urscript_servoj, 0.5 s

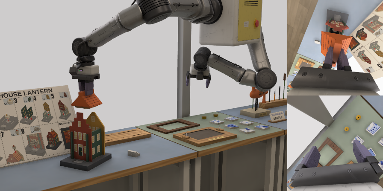R joints -27 -6 -33 138 -47 -101 66, 239 -132 214, 33 -34 -88, -81 -57 -8, 94. L joints 70 99 -97 98 90 -63 96, 300 647 282, 0 0 -100, 99 13 0, 16. Torso joints 498. Base. Camera -812 1818 582, 57 -80 -19, -81 -58 0
servoj([-0.4755, -0.1003, -0.5674, 2.4028, -0.8181, -1.7592, 1.1548]) # right
rq_move(0) # right
servoj([1.2233, 1.7334, -1.6921, 1.7100, 1.5661, -1.1037, 1.6704]) # left
rq_move(213) # left
set_torso([0.498])
set_base([0.000, 0.000, 0.0000])

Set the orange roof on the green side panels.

servoj([1.1565, 1.6608, -1.7613, 1.6409, 1.5705, -0.9665, 1.6703]) # left
rq_move(255) # left
set_base([0.000, 0.000, -0.0004])
